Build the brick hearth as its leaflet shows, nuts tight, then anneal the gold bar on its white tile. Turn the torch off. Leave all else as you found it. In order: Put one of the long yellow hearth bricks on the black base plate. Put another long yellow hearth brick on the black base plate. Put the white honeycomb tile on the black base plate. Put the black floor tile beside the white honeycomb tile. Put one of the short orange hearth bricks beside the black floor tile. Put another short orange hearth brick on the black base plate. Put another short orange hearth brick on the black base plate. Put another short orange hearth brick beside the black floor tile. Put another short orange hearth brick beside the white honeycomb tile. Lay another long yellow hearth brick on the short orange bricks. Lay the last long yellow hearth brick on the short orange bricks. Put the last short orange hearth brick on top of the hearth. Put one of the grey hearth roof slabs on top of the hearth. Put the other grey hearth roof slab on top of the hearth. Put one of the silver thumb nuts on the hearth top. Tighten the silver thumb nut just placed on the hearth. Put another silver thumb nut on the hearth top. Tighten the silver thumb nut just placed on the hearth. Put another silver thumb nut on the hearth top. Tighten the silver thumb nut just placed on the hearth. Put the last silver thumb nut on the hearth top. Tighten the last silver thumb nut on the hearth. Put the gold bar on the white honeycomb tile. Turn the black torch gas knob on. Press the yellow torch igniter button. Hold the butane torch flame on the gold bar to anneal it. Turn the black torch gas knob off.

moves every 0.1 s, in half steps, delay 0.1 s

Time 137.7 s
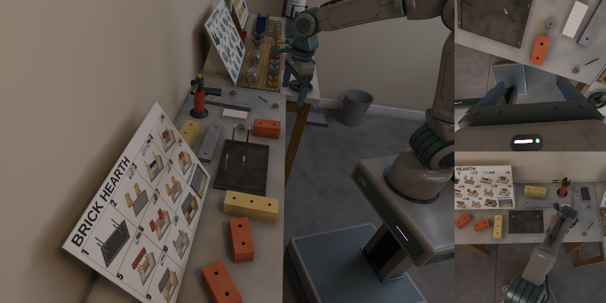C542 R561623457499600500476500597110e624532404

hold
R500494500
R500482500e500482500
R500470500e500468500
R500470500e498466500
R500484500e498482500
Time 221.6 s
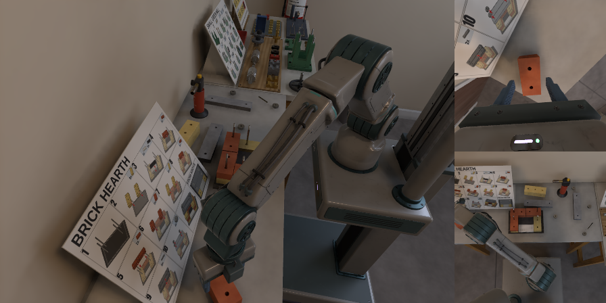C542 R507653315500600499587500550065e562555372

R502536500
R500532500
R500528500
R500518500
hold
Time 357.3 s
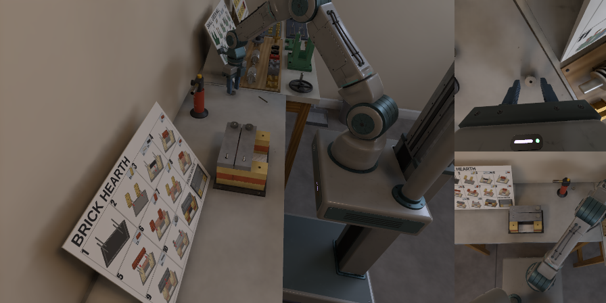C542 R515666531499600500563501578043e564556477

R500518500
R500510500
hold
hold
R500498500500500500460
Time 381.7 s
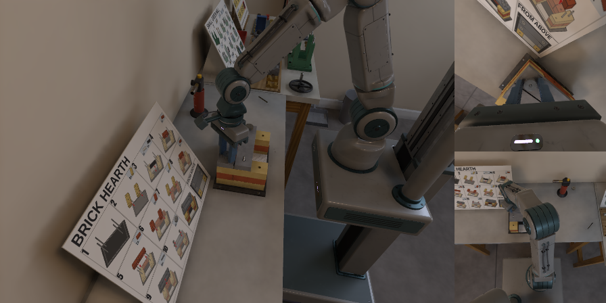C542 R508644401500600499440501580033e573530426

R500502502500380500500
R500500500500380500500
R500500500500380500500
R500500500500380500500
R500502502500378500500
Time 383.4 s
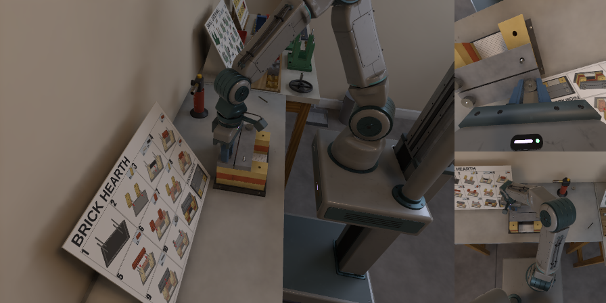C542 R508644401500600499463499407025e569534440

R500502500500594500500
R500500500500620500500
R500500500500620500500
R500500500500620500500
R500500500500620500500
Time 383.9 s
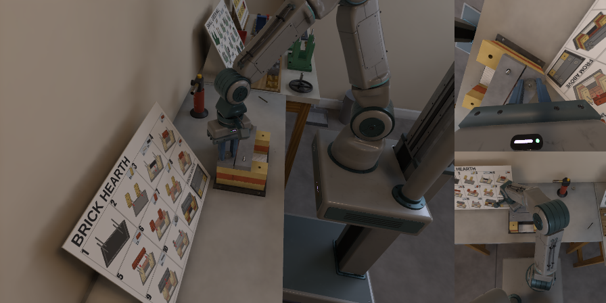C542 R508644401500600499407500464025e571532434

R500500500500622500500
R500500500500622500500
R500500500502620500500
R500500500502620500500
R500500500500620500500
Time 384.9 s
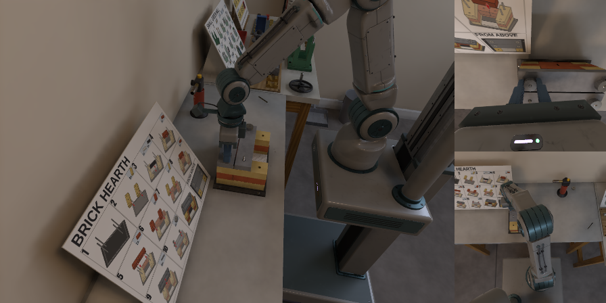C542 R508644401500600499505501600025e574530421

R500498500500622500500
R500498500500620500500
R500498500500620500500
R500498500500620500500
R500498500500622500500
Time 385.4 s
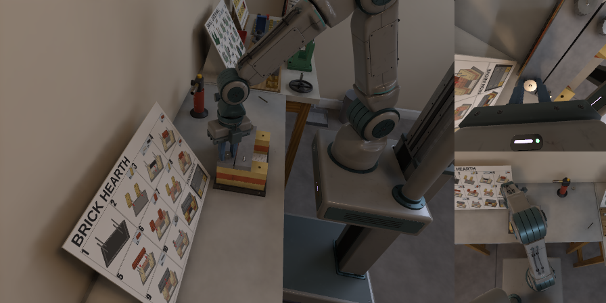C542 R508644401500600499593501536025e576530415

R500498500500620498500
R500498500500620498500
R500498498500620500500
R500496500500622500500
R500496498500614500510
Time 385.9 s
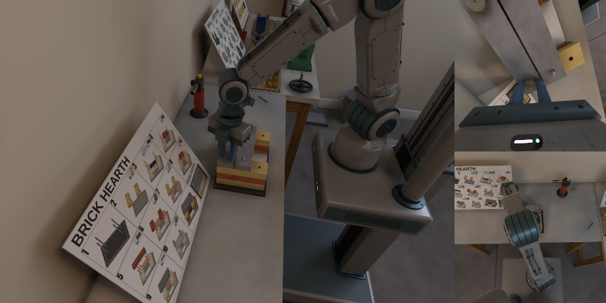C542 R508644401500600499578500437025e576530410

R500496500500574500508
R502498500500530498500
hold
R500502500500492500500
R500500500500454502500
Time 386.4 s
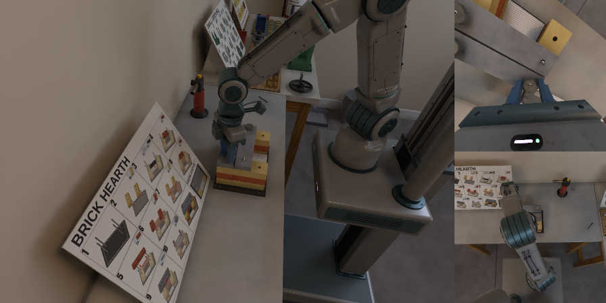C542 R508644401500600499544499410033e577530407

R500500502500410502500
R500500502500384500500
R500500502500380500500
R500500500500380500500
R500500500500380500500
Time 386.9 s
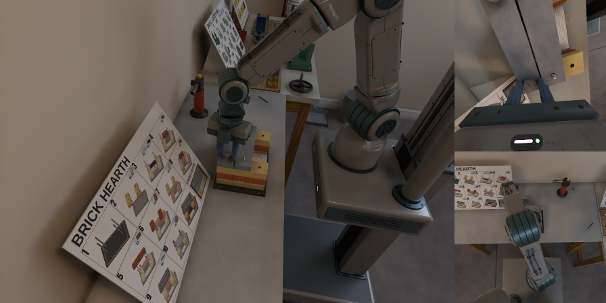C542 R508644401500600499596500471033e576530411

R500500500500378500500
R500500500500380500500e495500527
R500500500500380500500
R500500502500380500500
R500500500500378500500
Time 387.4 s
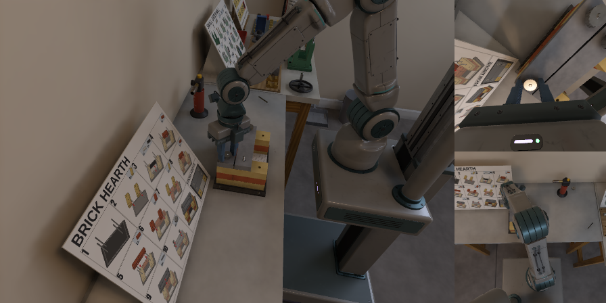C542 R508644401500600499573501568033e575530417

R500500500500380500500
R500500500500380500500
R500500500500380500500
R502500500500380500500
R500500502500380500500
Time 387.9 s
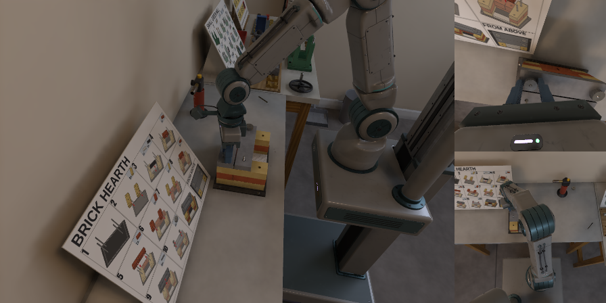C542 R508644401500600499478501598033e574530422

R500500502500378500500
R500500500500378500500
R500502500500380500500
R500502500500380500500
R500500500500380500500
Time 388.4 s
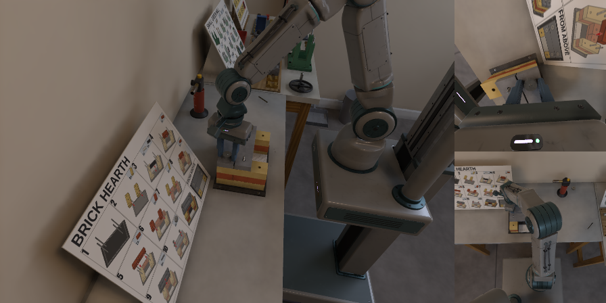C542 R508644401500600499404500530033e573531427

R500500500500380500500e490508536
R500500500500380500500
R500500502500380500500
R500500500500380500500
R500500500500380500500
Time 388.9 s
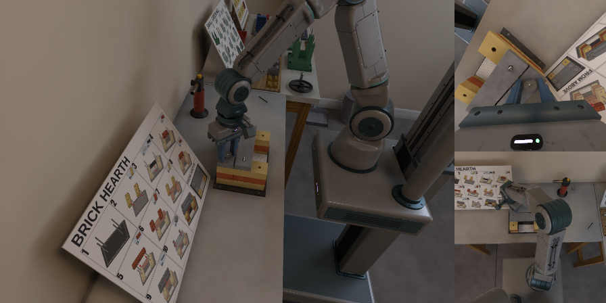C542 R508644401499600499426499432033e571533436

R498502500500380498500
R500500500500386498500
R500500500500426500500
R500500500500470500500
hold
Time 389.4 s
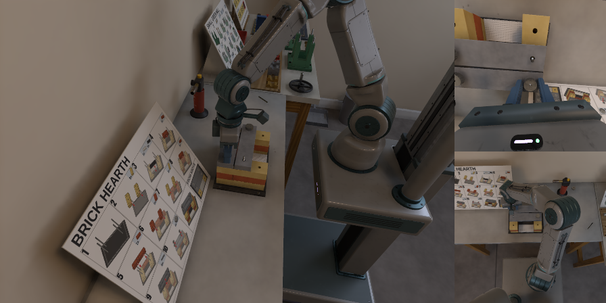C542 R508644401500600499502499400033e568536444

R500500500500500500483
hold
R502502500
hold
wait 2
R502502500500546500500
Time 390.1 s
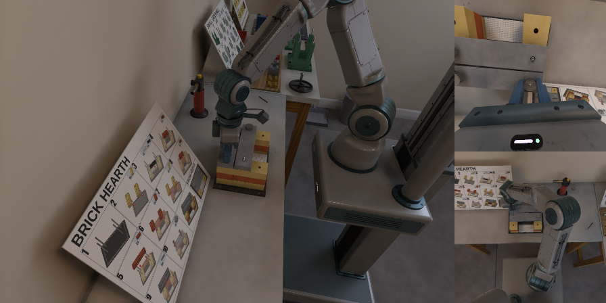C542 R508644401500600499503499400025e567536444

R502502500500592500500
R502502500500620500500
R502500500500622500500
R502500500500622500500
R502500500500622500500
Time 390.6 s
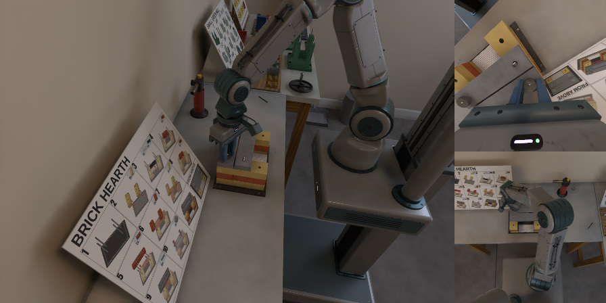C542 R508644401500600499429499429025e570533438

R502500500500620500500
R502500500500620500500
R500500500500620500500
R500500498500622500500
R500500498500622500500
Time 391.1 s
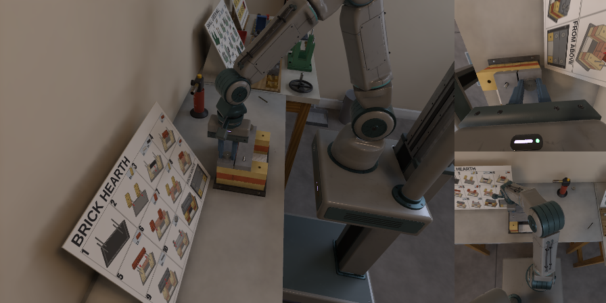C542 R508644401500600499403500526025e572531429

R500498498500620500500
R500498498500620500500
R500498498500620500500
R500498500500620500500
R500498500500620498500
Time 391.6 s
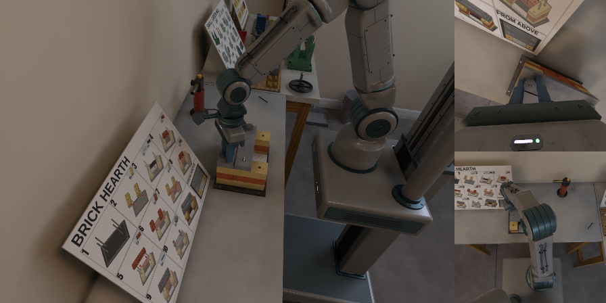C542 R508644401499600499474501597025e574530423

R500498500500620498500
R500498500500618500500
R500498500500608500500
R500498500500590500500
R500498500500556500500
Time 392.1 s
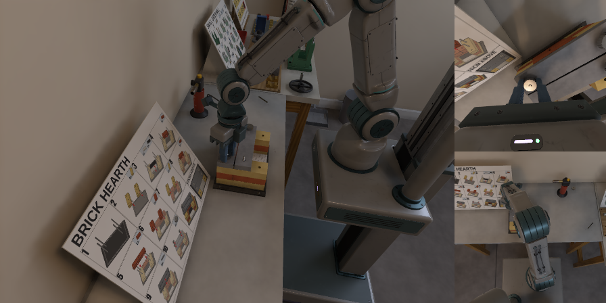C542 R508644401500600499566501575025e575530418

hold
hold
hold
R500498500500534500500
R500498500500566500500
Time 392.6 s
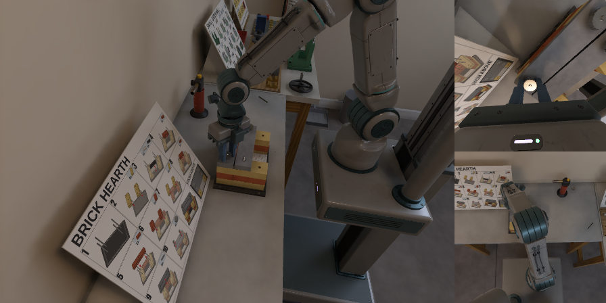C542 R508644401500600499578501563025e575530416

R500498500500586500500
R500498500500582500500
R500498500500554500500
hold
hold
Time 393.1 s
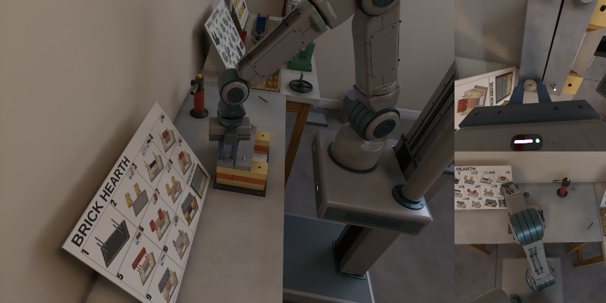C542 R508644401500600499600500509025e576530414

hold
R500498500500534500500
R500498500500568500500
R500498500500586498500
R500498500500586498500
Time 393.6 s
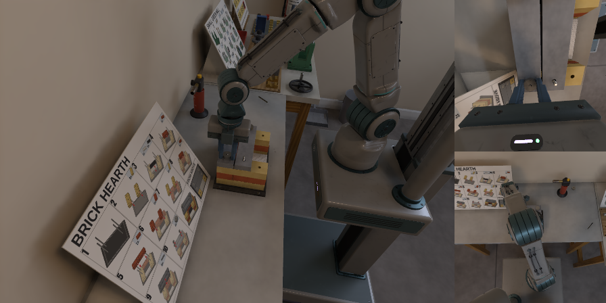C542 R508644401500600499598500479024e576530412

R500498500500586500490
R502498500500588500500
R502498500500588500500
R502498500500584500500
R502498500500558500500
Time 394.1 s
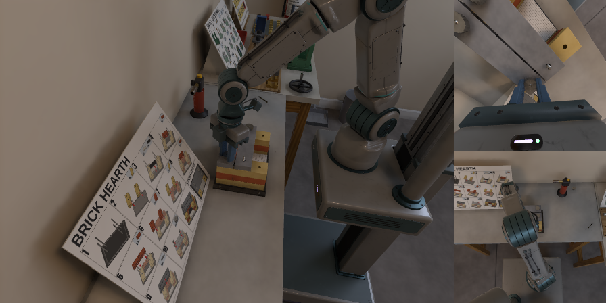C542 R508644401499600499559499419024e577530409

hold
hold
R502498500500502498500
hold
hold
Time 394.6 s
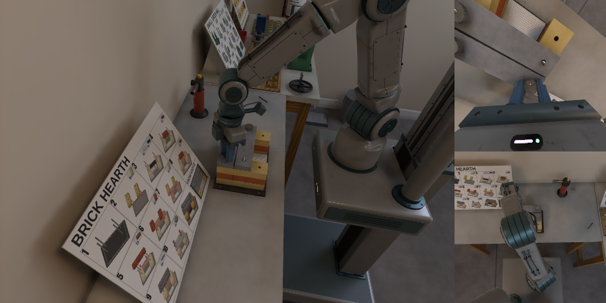C542 R508644401500600499544499410025e577530407

hold
R502498500500500500511
hold
hold
hold
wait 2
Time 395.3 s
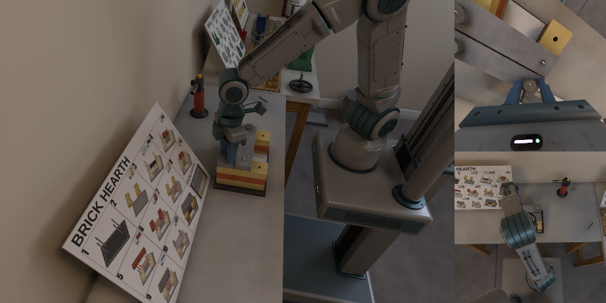C542 R508644401500600499544499410036e577530407

R499482504
R496464511500498500500
R493456528500486500500
R490462547502470498500
R483472564501448496500
R481480577503432495503
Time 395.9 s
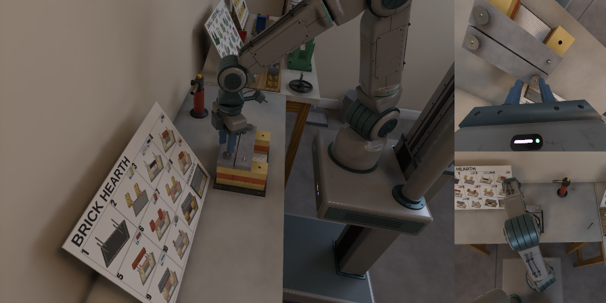C542 R507637406500600500552500415036e580528410

R478486589503422495500
R477486598506420497500
R474484600506420497500
R474484600506420497500
R474484600504420499500
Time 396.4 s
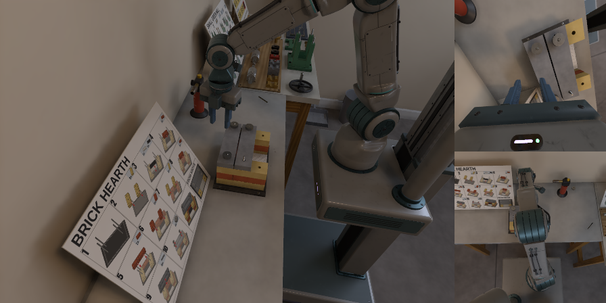C542 R501632428502600504593500463039e576529418

R474484600504420499500
R474484600506420501500
R471484599506420501503
R471484599505420503500
R472484601505420503500
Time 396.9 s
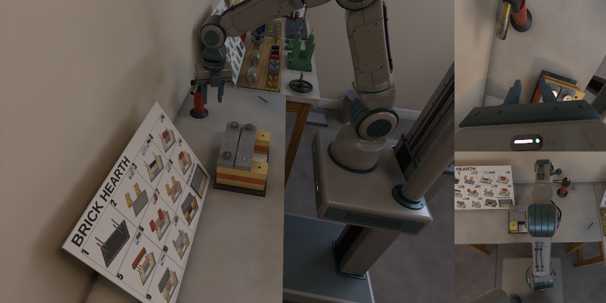C542 R494628453498600509595500531040e572531427

R473484598505420503500
R471486597505420503500
R471484597503420506500
R471484597501420506500
R473484596501420506500
